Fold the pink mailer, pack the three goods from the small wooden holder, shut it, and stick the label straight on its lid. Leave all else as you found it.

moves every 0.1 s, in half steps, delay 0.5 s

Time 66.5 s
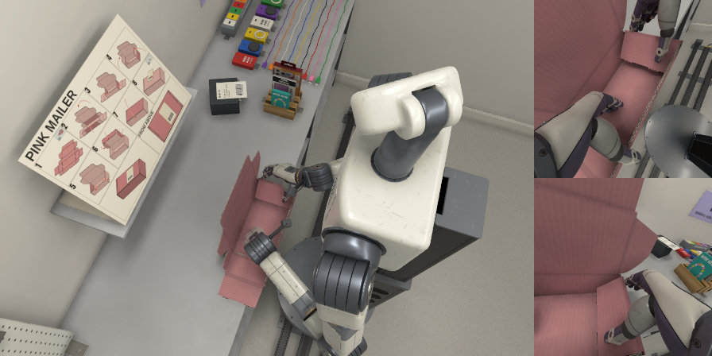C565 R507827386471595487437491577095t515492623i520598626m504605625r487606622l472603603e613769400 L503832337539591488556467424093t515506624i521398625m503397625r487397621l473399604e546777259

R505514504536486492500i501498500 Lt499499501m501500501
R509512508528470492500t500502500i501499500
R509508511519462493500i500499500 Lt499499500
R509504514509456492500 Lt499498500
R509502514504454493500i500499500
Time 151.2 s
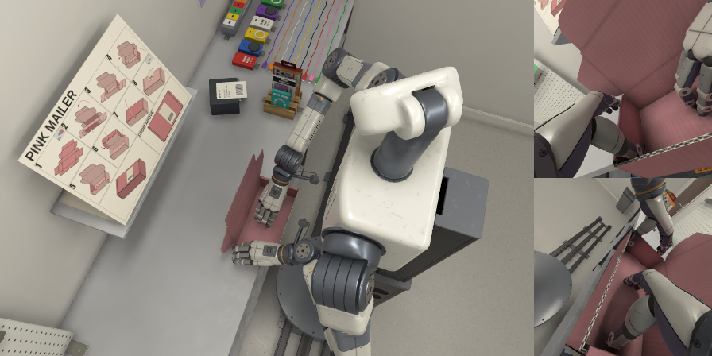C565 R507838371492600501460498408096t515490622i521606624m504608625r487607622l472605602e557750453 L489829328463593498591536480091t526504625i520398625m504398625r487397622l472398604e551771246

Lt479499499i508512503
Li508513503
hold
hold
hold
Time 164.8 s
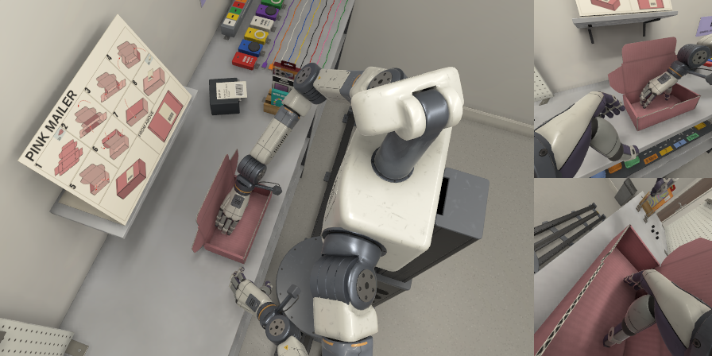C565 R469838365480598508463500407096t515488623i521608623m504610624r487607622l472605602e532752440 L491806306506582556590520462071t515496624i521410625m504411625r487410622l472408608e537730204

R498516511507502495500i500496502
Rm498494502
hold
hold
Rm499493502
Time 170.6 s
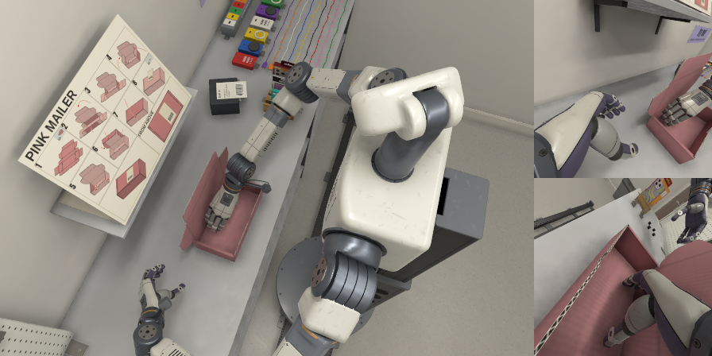C565 R464837366480598508463500407096t515487623i521600626m504607625r487607622l473596606e527749438 L428804308544571554578499438066t515493624i521412625m505412625r487412622l472410609e490746230

L551502555514496493500m500501500e522518496
L571498516514494502500e548512457
L583500490510492506500
Ri505490502 L586498496506492505500t500499500i500502500m500502500r500502500l500502500
Rl494498501 L578500520501492498500t501497500
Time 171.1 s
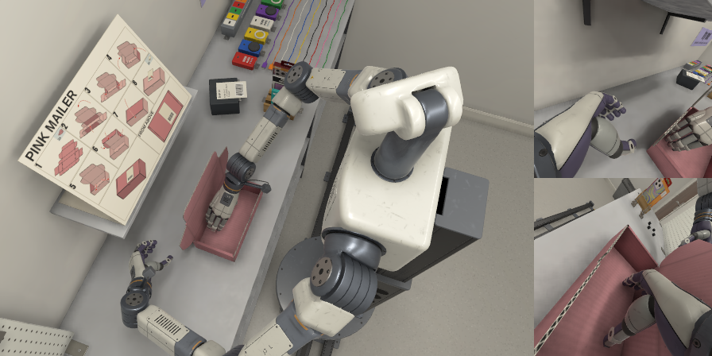C565 R464837366480598508463500407096t515487623i521600626m504607625r487607622l474594606e527749439 L421808329548567557578496438055t515487624i521417625m504417625r487417622l472415609e483753246

Ri506491502l495498501 L562502541499492492500t503493500i500505500m500503500r500505500l500504500
Rl495499500 L540502548498494490500t504485498i500509499m500505499
R505520512 L521502540497494492500t504481496i500512498m500507498r500505500l500505500
Rl496499500 L508500531t503481495i500512498m500508498
L503502524500494497500t501507502i500498501m500501501r500503500l500503500
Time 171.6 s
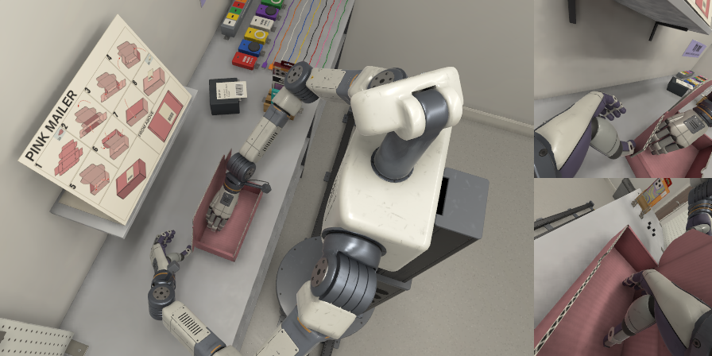C565 R464837366480598508463500407096t515487623i521600626m504607625r487607622l474593607e528749439 L438807333545562564581502442052t512485624i521418625m504418625r487418622l472416609e494754235

Rl497498501 L502500523t500509503i500498501m500497501r500506500l500505500
Rl497498501 L501502520498496499500t501504502i500500501m500498501
Rl498498501 L498502517498496499500t502496500i500502500
Ri504490502 L497502516498496499500t502494499i500503500m500502500r500502500l500502500
Rl498498501 L497502513500496500500t502495499m500502500r500502500l500503500
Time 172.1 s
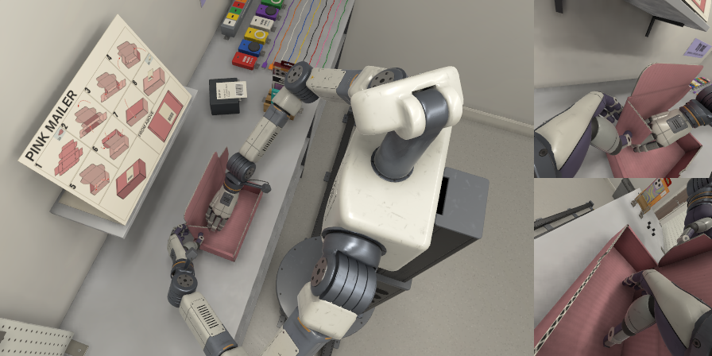C565 R464837366480598508462500407096t515487623i521601626m504607625r487607622l474594606e528749439 L446807341545561565584497446024t515467621i521429624m504427624r487424622l472422609e493754235

Rl498498501 L495502512500496500500i500502500m500502500r500502500
L496502510500496500500t501497500i500502500m500502500r500502500l500502500
L496502510500496500500t501497500e492496501
Rl499498501 L495502509500496500500t501496500i500502500m500502500r500502500l500502500
Ri503491502l499499500 L495502509500494500500t501495499i500503499m500502500
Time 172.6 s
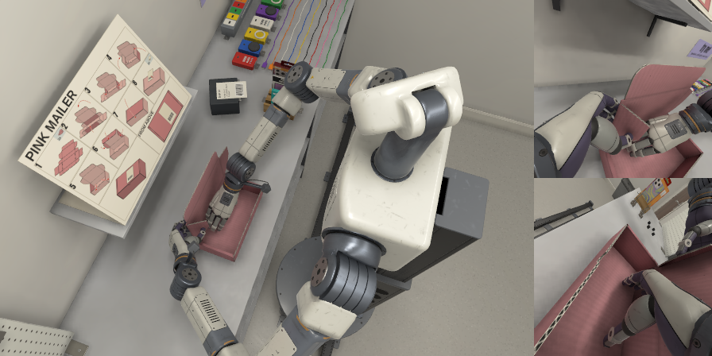C565 R464837366480598508462500407096t515487623i522601626m504607625r487607622l475593606e527749439 L446807345543561567586496448030t514472623i521430625m504425625r487430622l472427609e491754237

L496502507t501493499i500503499m500503500r500502500l500502500
Rl499500500 Lt501493498i500503499l500502500
Lt502493498i500503499m500503499r500502500
Lt502492498i500504499l500502500
Ri502490502
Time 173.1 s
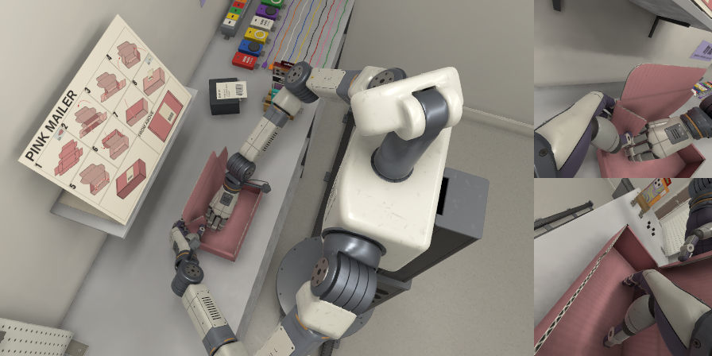C565 R464837366480598508462500407096t515487623i522601626m504607625r487607622l475592607e528749439 L445807347541561568587496451024t514470623i521432625m504428625r488433622l472431609e490753237

Lt501492498i500505500m500502500
Lt501492498i500506499m500502500r500501500
Rl500501500 Lm500502500r500502500l500501500
L500502497500502500500t500496499m500502500r500503500l500502500
L503500497t500499500i500502500m500501500r500501500
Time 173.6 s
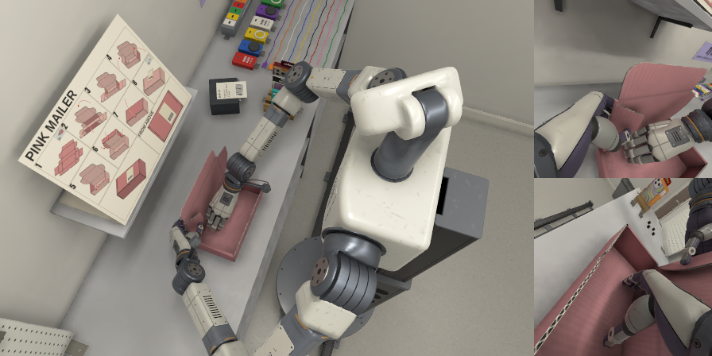C565 R464837366480598508462500407096t515487623i522601625m504607625r487607622l475593607e528749439 L445807348540561569588496452015t515464622i521436624m504432624r488435622l472433609e490753237

Rl499501499 L505500494500504500500t500501500i500501500m500499500r500499500l500499500
L505500494t500501500i500499500m500498500r500497500l500497500
Ri502490502 L504502493500504500500t500502500i500497500m500496500r500495500l500495500
L504502493498504499500t500499499i500501499m500499500r500499500l500499500
L502502491497504500500t500500499i500500499m500498500r500498500l500498500
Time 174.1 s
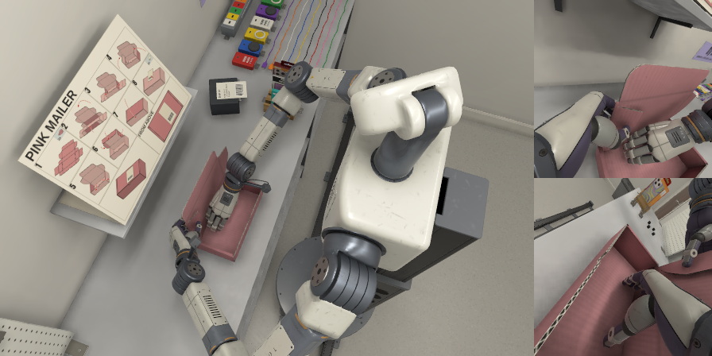C565 R464837366480598508462500407096t515487623i521602625m504607625r487607622l475594607e528749439 L445807348540561568588496452008t515460622i521438624m504435624r488438622l472435609e490753237

L502502489497504500500t500508500i500496499m500493500r500492500l500493500
Rl498500500 L500502484499504502500t500516501i500491500m500493501r500490500l500490500
R506512505t500501500i502489502m500499500l498500501 L497500482499504502500t500517502i499491501m500496501l500493500
R512490492508502494500l498499501 L496500480496504502500t501519501i499491501m500496501r500494500l500494500
R520464483505504494500t500503501i501494502m500496500r500497500l498504499 L491500479495504503500t501517500m500494500r500494500l500494500
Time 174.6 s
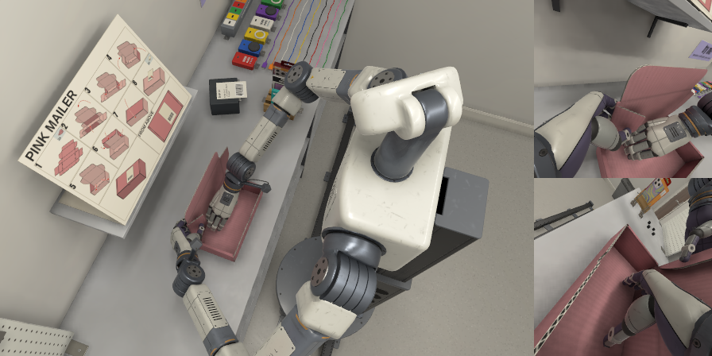C565 R464837366480598508462500407096t515487623i521602625m504607625r487607622l475594606e528749439 L447807346542561567586496450016t515464623i521433625m504432624r488434622l472432609e491753236

R525450490502506491500l499506498 L485500471490506505500t500508500i500497500
R524446503498504490500t500505501i499504499m500499500r500495500l499506498 L475498459489506506500t500501500i501497500m500495500r500495500l501496500
R524452515495502488500t500508502i499502499m500499501 L462496443488506508500t500497500l501497500
R522454517492500488500t500505500m500494500r500495500l499499501 L456500432488504508500t500499500i500497500m500496500r500496500l500497500
R521454518492500488500t500510502i499498501m500495501 L461502429489500506500l500498500
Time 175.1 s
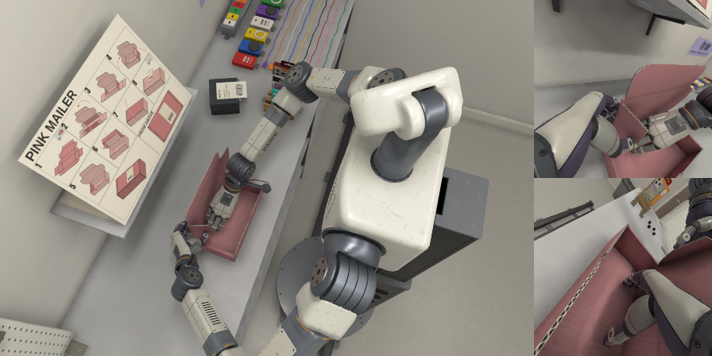C565 R465836365482598509462502408096t515488623i522595626m504606625r487607622l474594606e529750439 L447807342543563564585496447049t515486624i521421625m504424625r488423622l472421609e491751233

R522454517492502488500t500502499i500498499m500496500r500495500l500501500 L477502435489494506500t500503500i500495500m500495500r500496500l500498500
R523454520492502488500t500503500i500499500l500497501 L505504454489488506500i500496500
R524458518492502488500t500512501i500496500m500496500r500496500l500496502 L528504477485484508500t500505500i500495500m500495500r500495500l500497500
R518464516495500490500t500501500i500501500m500499500r500498500 L542504491485484508500
R512474511497500492500t500511500i500494500m500497500 L542502494485484508500t500506500i500495500m500495500r500495499l500496499
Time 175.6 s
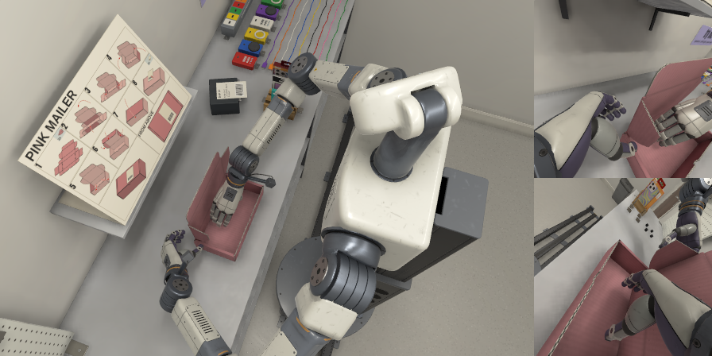C565 R471825367490599506460502408087t515497625i521597626m504600625r487600622l472600605e531744446 L440807330542571557583496444058t515490624i521417625m504417625r487416622l472414609e490746229

R506486505t500494499i500500499 L542504494485484508500l500495498
R503494503t500504500i500498500m500496500 L541506493485482508500t500505500i500495500m500495500r500495500l500494498
Rt500492499i500502499m500499500 L541504493485482511500
L541504493484482510500t500505500i500495500m500495500r500495500l500495498
L541504493484482510500
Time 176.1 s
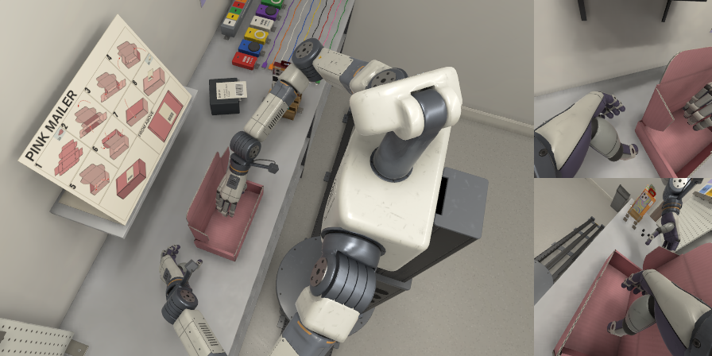C565 R476815370499600501459500409075t515505626i521594626m504596626r488594622l472595607e533738452 L442808322532579552588496453070t515495624i521411625m504410625r487410622l472410609e493740222

Ri500501500 L536504495485484508500
L522504496490490505500
hold
L501502498499500502500
hold
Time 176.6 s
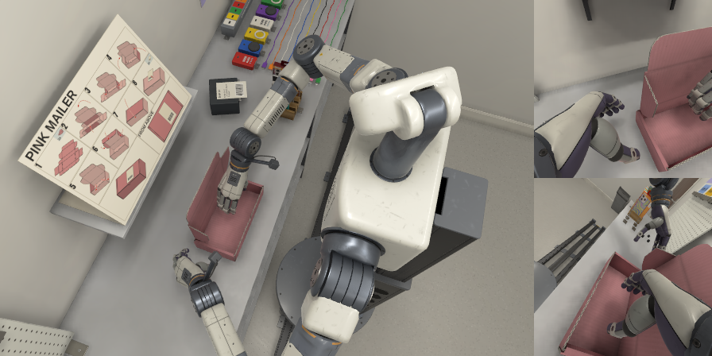C565 R477813371500600501459500409077t515502625i521593625m504593625r488594622l472595607e534738453 L452809320519587546594497466085t515503624i521403625m504403625r487403622l472403606e506746219

hold
hold
hold
hold
R501498498 L500500500
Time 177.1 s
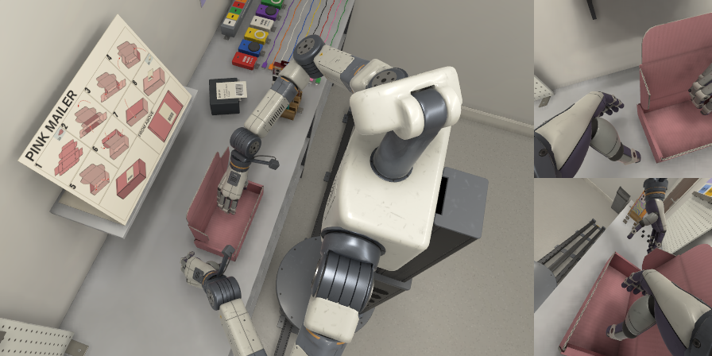C565 R477813371500600501459501409078t515500625i521594625m504594625r488594622l472595607e534738453 L455810319513590542596499472087t515504624i521402625m504402625r487402621l472402606e510749220

hold
hold
R502500501
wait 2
R499508523496500502500
R498518560489500504500
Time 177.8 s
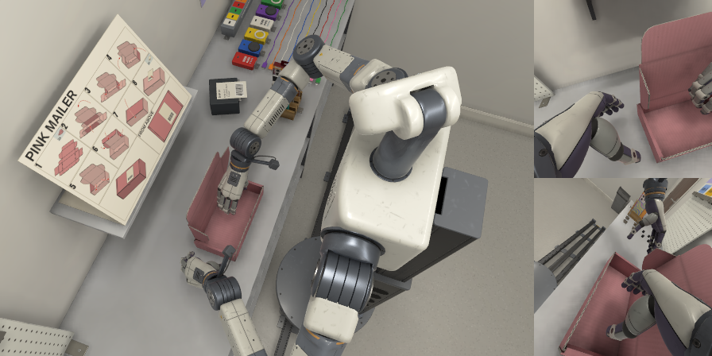C565 R477813371500600501459501409078t515500625i521594625m504594625r488594622l472595607e534738453 L455810319513590542596499472087t515504624i521402625m504402625r487402621l472402606e510749220

R498530572488500505500
R498534554490500505500
R500532521
R499528504
R497524497
R500526497
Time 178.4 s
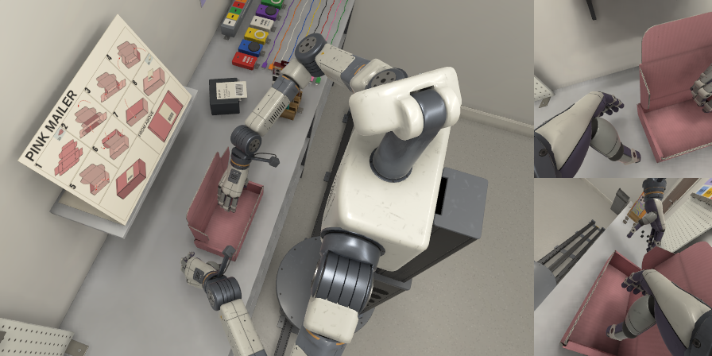C565 R477815377499600497459496409078t515500625i521594625m504594625r488594622l472595607e539736456 L455810319513590542596499472087t515504624i521402625m504402625r487402621l472402606e510749220

R502532501
R503534503t498505501
R503534503
Rt497506501
Rt497507501
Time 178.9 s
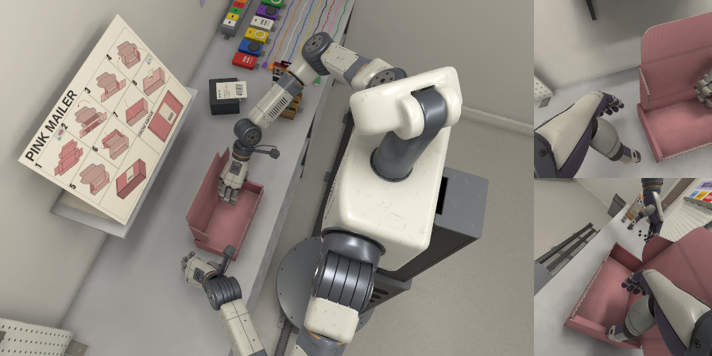C565 R476820381497600494459494409082t516497624i521594625m504594625r488594622l472595607e540738455 L456809319513590542596499472087t515504624i521402625m504402625r487402621l472402606e510749220

Rt496508501
hold
R507532501t496508502
Rt495508502
Rt495509502
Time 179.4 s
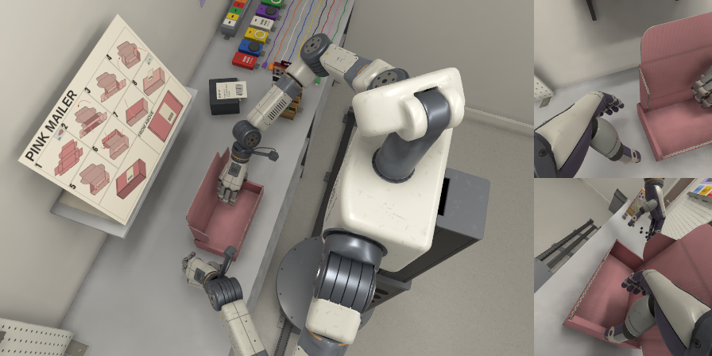C565 R476821381498600497458497409082t517496624i521594625m504594625r488594622l472595607e538738455 L456809319513590542596499472087t515504624i521402625m504402625r487402621l472402606e510749220

hold
Rt494511501 L493502505
L492502506
Rt494511501
Rt494511501 L493502505
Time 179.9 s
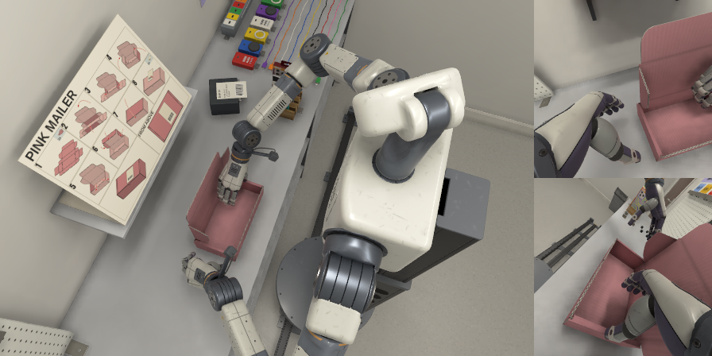C565 R476821381498600498458497409082t517497624i521594625m504594625r488594622l472595607e538738455 L456809319513590542596499472087t515504624i521402625m504402625r487402621l472402606e510749220

Rt494512501
hold
Rt494512501
R504516501
R506490502t495510501i500499500m500499500r500499500l500499500e513494509
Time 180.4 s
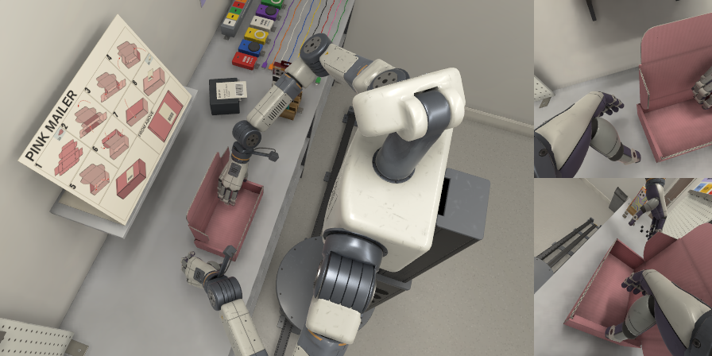C565 R476821381498600498458497409080t516498624i521594625m504594625r488594622l472595607e538738455 L456809319513590542596499472087t515504624i521402625m504402625r487402621l472402606e510749220

R510462501t499507501i500498500r500494500l500495502
R517438496494498500500t501511501i500494501m500497500r500496500l500497501 L496502502
R521428494500500500500t504516500i500490501m500494500
R520438496t503524497i500486500m500492499
R513460498501500498500t501497499i500500499m500498500
R506480500t500483499i500507499m500503500
